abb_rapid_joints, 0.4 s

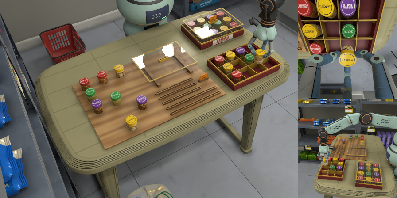R joints -18 63 43 -3 65 -41, 643 211 129, 2 0 -100, 51 86 1, 39, tips 0 -28 146, 24 15 146, -23 14 146. Torso joints 274. Base. Camera 1420 -711 1048, -62 28 -73, 47 88 -6
MoveAbsJ [-17.6,63.4,42.9,-2.9,65.3,-41.0], vmax, fine, tool0;
g_MoveTo 39.1;
Set_thumb [0.0,-27.6,146.2];
Set_index [24.2,14.5,146.4];
Set_middle [-23.1,13.7,146.1];
Set_torso [273.9];
Set_base [0.0,0.0,0.0];

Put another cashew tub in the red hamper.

MoveAbsJ [-17.9,63.8,41.9,-2.7,65.5,-40.9], vmax, fine, tool0;
g_MoveTo 24.5;
Set_thumb [0.0,-9.3,138.5];
Set_index [1.2,-0.5,134.4];
Set_middle [-2.1,0.7,135.1];
